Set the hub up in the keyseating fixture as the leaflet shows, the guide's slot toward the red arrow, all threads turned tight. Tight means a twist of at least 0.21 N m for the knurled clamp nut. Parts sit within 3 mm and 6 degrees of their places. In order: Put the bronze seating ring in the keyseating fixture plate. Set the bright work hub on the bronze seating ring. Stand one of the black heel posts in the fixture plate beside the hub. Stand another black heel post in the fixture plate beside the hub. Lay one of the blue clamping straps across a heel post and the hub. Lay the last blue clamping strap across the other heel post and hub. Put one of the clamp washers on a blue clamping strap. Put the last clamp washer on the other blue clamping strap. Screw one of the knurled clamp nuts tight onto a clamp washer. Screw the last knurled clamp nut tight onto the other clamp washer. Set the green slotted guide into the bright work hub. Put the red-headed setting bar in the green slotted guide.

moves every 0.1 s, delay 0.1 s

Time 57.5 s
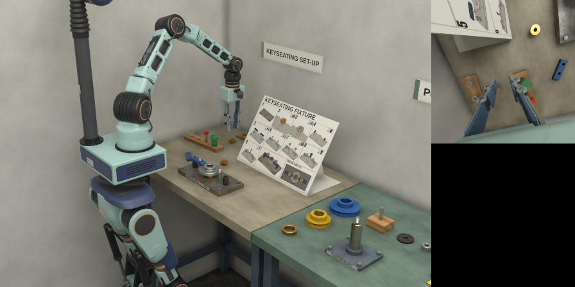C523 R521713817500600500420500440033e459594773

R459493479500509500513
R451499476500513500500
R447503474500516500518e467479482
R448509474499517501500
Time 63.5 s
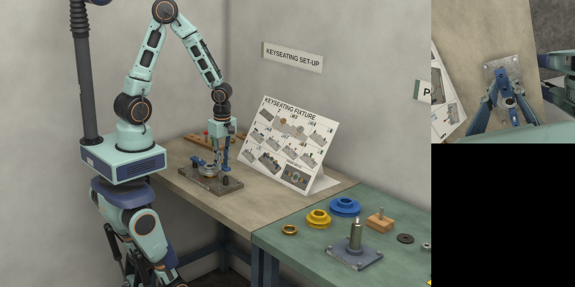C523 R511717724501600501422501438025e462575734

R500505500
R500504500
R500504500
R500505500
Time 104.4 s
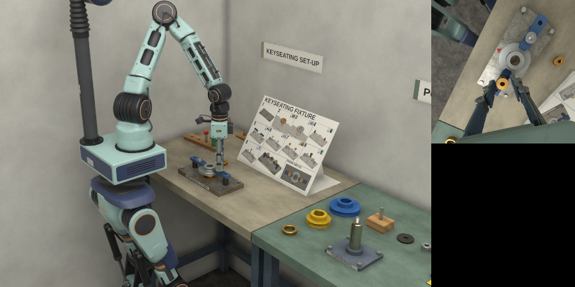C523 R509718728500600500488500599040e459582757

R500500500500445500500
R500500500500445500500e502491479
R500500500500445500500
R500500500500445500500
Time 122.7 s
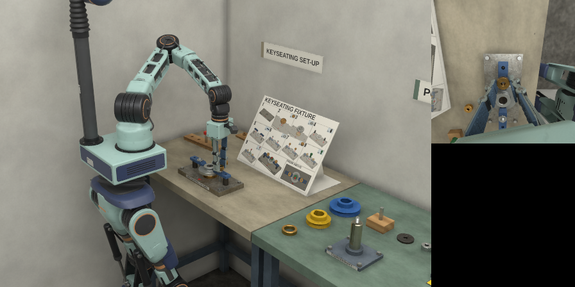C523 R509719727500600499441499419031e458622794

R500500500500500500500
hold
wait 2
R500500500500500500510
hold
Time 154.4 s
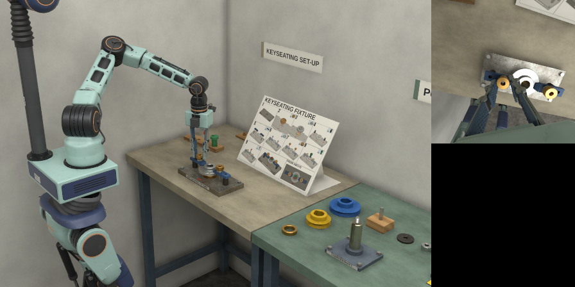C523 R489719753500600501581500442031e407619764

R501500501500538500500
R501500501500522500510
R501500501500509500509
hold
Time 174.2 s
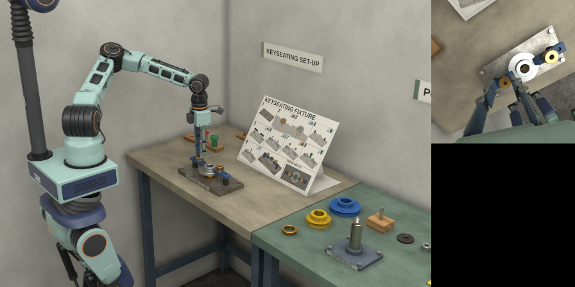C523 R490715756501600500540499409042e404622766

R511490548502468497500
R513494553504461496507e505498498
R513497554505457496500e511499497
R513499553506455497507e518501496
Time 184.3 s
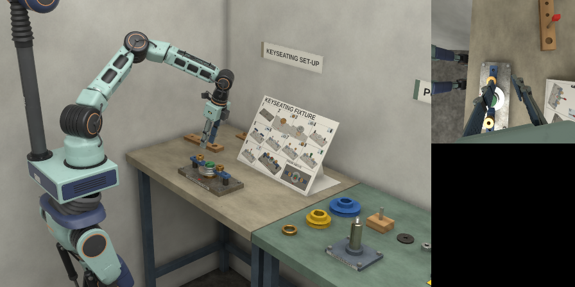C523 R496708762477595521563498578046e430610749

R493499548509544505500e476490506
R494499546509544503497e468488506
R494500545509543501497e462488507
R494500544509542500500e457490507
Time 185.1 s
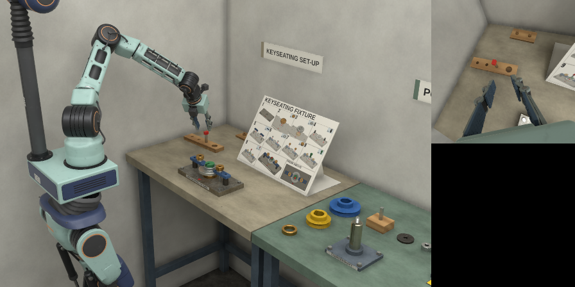C523 R491707803522583552592500461043e401604756

R495511536504524496500
R496514530503518497500
R500515521502511498500
R503513513501505499500
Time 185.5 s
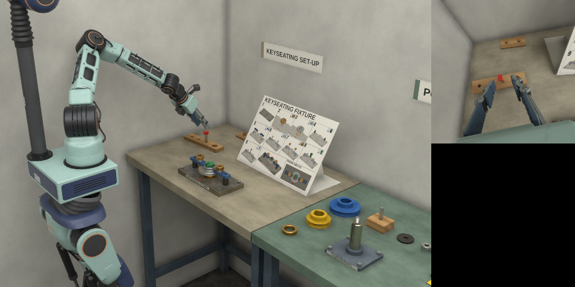C523 R488712820546577544570500428043e387613762

R502508506
hold
hold
hold
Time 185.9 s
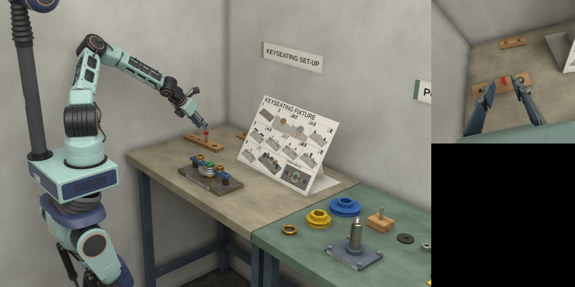C523 R489715823547577543568500426043e387615763

R503506503500499499491
R506512506500499499482
R507514507e505516508
R506513507500500500485
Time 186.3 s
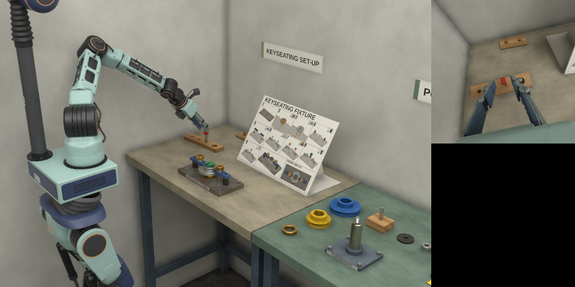C523 R490718824547576544568499427037e388617765

R505510505
R503507503
R502503502
hold
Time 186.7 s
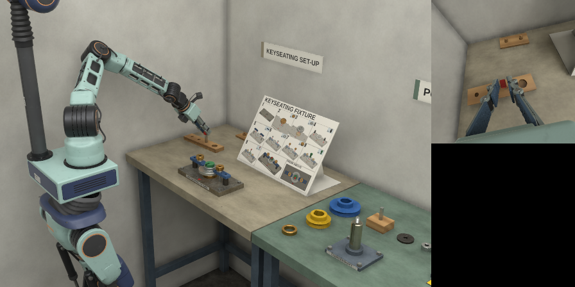C523 R493722826547577544568499427022e390622767

hold
R500500500500500500484
hold
hold
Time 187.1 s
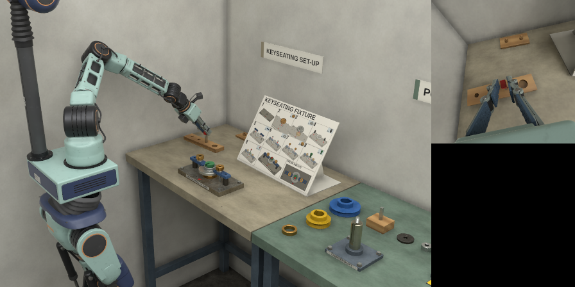C523 R493723826547576544568500427016e390623767

hold
hold
hold
R500490498
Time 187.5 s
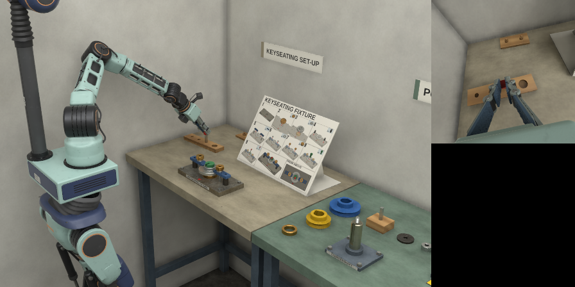C523 R493723826547576544568499427013e390623767

R500478494
R500468484e495476488
R501465473e493471484
R501464463500501500500e493467480
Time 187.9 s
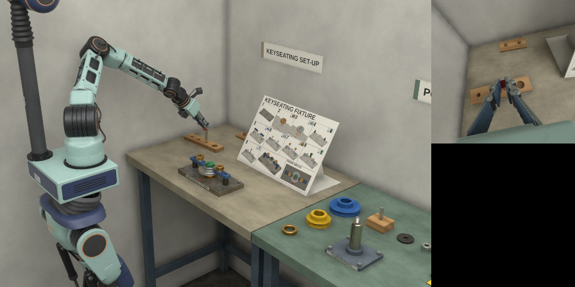C523 R493712821547576544568500427013e388613762

R502466454e494465477
R502474448499502500500e496469477
R503483443499502500500e498473478
R503490441499502500500e500479481
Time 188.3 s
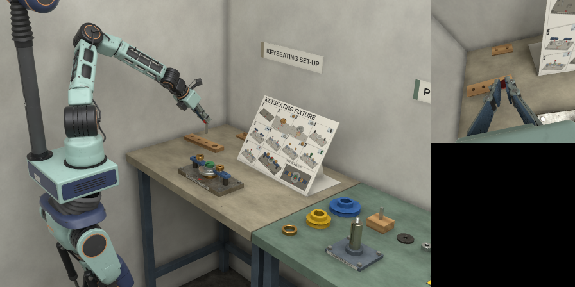C523 R494699801549576543567499426013e386599752

R503494439500502500500e502482484
R502496439500502500500e504485486
R503498440499502500500e507487488
R503499441499502501500e510490490
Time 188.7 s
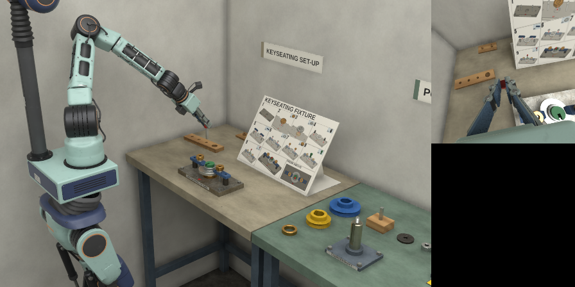C523 R495696775550576542565499424013e388592746

R503501442499502500500
R502504447499502500500
R502507455
R502509463
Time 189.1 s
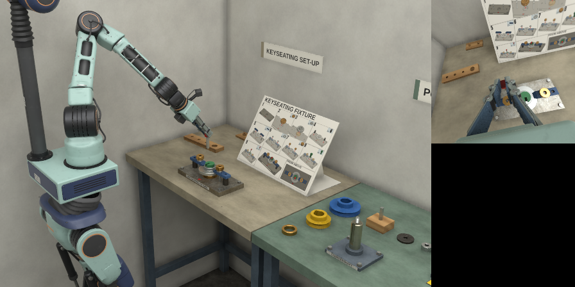C523 R495697753551576540563499422013e392590743

R502509470500501500500
R501510479e515508507
R501510488
R501507495
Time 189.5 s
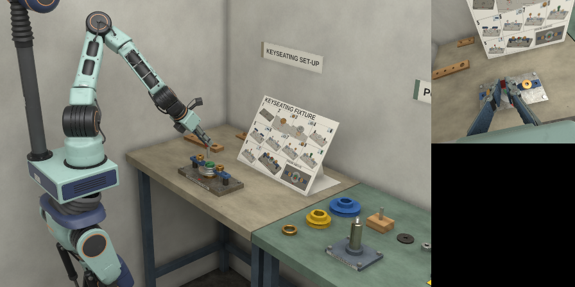C523 R496701739551576539562499422013e402592745

R500502498
hold
hold
R500500501
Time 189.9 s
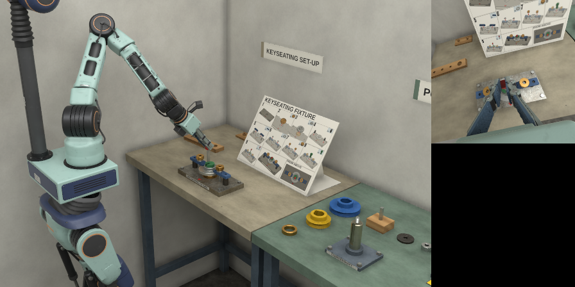C523 R496703738551576539562498422013e403593745

R500502501
R500504501
R500504501
R499504501500501500500
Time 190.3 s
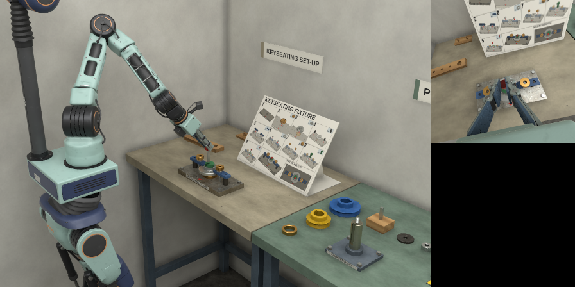C523 R496704738551576539562498422013e403594746

R499505500
R500505500
R500505500
R500505500
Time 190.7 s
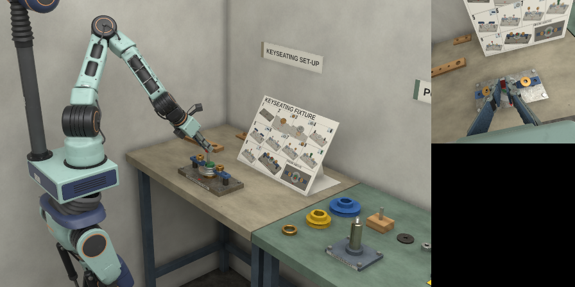C523 R496706739552576539561498421013e404595748

R500505500
R500505500
R500505500
R500505500
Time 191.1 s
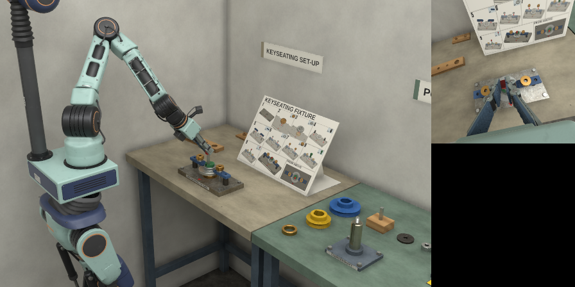C523 R496708739552576539561498421013e405597749

R500505500
R500505500
R500505500
R500505500
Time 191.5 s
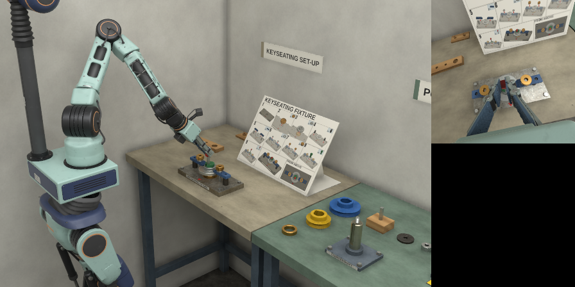C523 R496710739552576539561498421013e407599750

R500505500
R500505500
R500505500
R500505500
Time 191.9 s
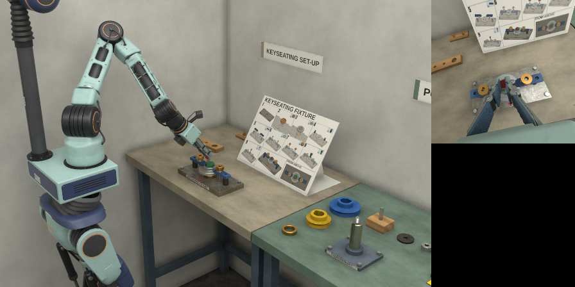C523 R496713738552576539561499421013e408601752

R500505500
R500505500
R500505500
R499505500
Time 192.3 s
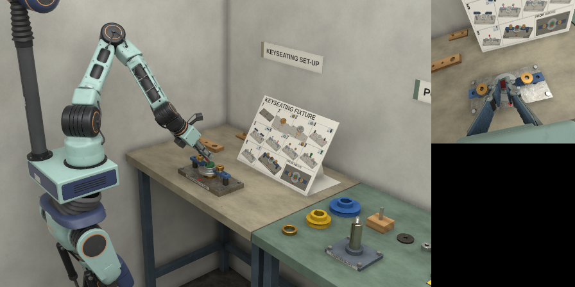C523 R496715738552576539561498421013e410603753

R499505500e501507505
R500505500
R500505500
R500505500
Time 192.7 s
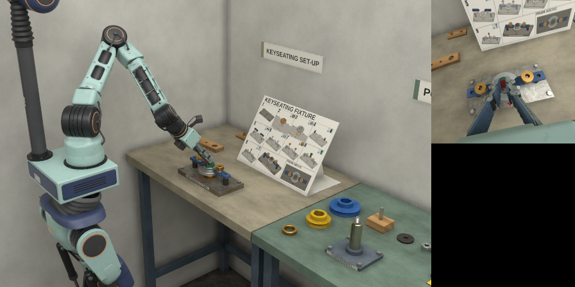C523 R496718738552576539561498421013e411606755

hold
hold
hold
R500500500500500500510
R500500500500500500509
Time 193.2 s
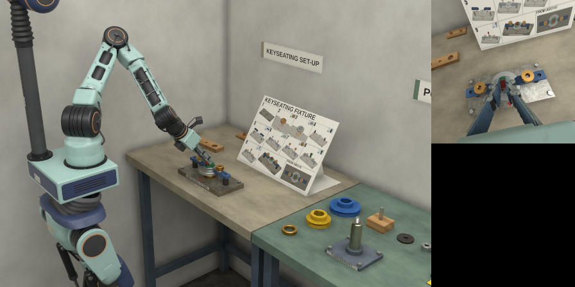C523 R496718738552576539561499421013e411607755

hold
hold
hold
hold
R500492498
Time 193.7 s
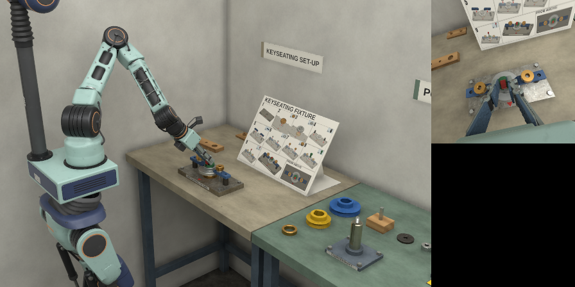C523 R496718738552576539561499421022e411606755

R500481494500500500518
R505470488e494475482
R510465485500500500540e495473477
R513464484e496473475
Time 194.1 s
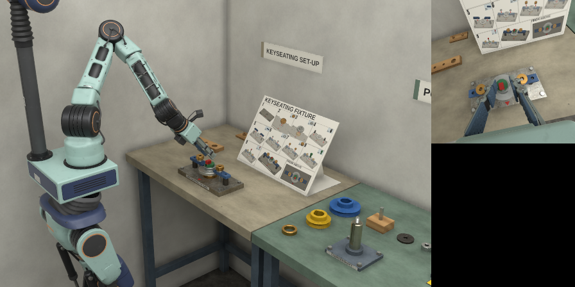C523 R498707734552576539562499421047e409597748

R513465484500500500534e496476476
R511470486e496482481
R510475488500500500514e496487485
R507481491
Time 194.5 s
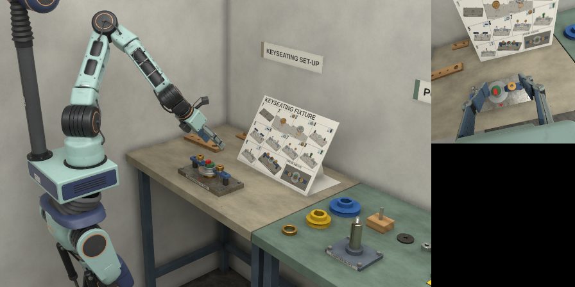C523 R502694728551576539562499421083e407589741

R505486494
R503493497
hold
hold
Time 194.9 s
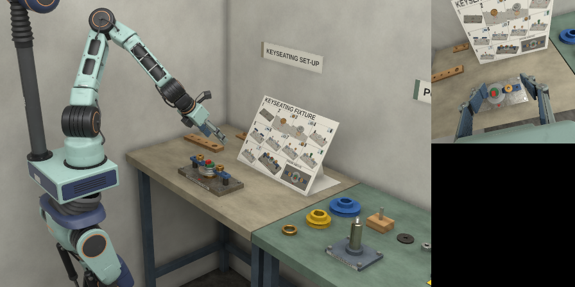C523 R504689726551576539562499421090e406586737

hold
hold
hold
hold
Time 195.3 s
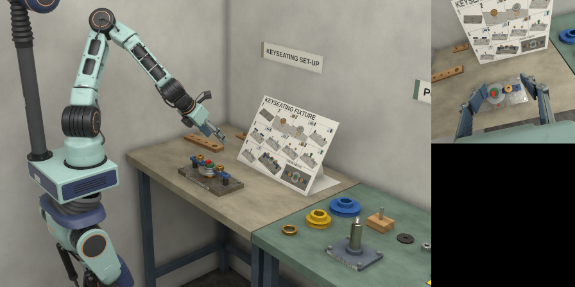C523 R504689726552576539562499421090e406587737

hold
hold
hold
hold
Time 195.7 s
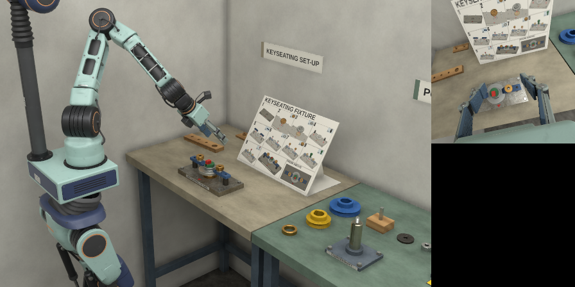C523 R504689726552576539562499421090e406587737

done
